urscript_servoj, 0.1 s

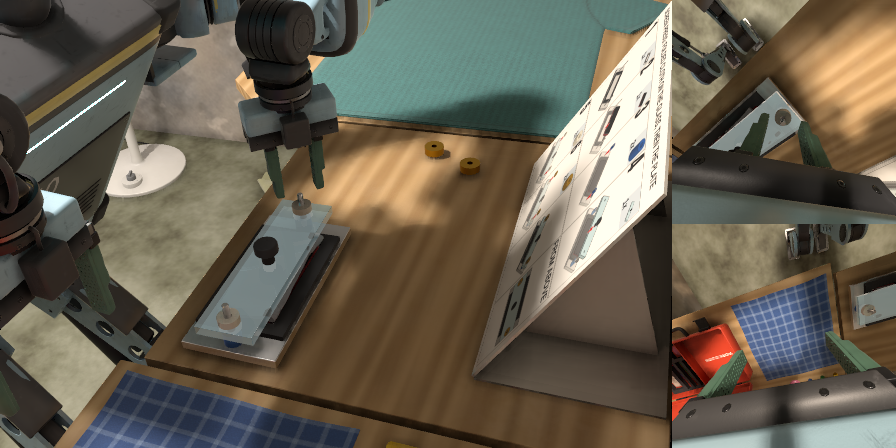R joints 135 63 -72 133 113 -106 74, 359 -261 192, 0 0 -100, 0 100 0, 110. L joints 123 44 -82 136 -84 96 -136, 358 154 87, 0 0 -100, 74 67 0, 42. Torso joints 305. Camera 799 -549 635, -39 70 -60, 90 42 -9
servoj([2.3491, 1.0925, -1.2553, 2.3176, 1.9788, -1.8570, 1.2996]) # right
rq_move(0) # right
servoj([2.1526, 0.7624, -1.4320, 2.3713, -1.4744, 1.6699, -2.3673]) # left
rq_move(159) # left
set_torso([0.305])

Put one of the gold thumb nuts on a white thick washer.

servoj([2.3525, 1.0904, -1.2536, 2.3163, 1.9821, -1.8592, 1.3016]) # right
servoj([2.2017, 0.7951, -1.4163, 2.3584, -1.4158, 1.6816, -2.2494]) # left
rq_move(149) # left
set_torso([0.304])
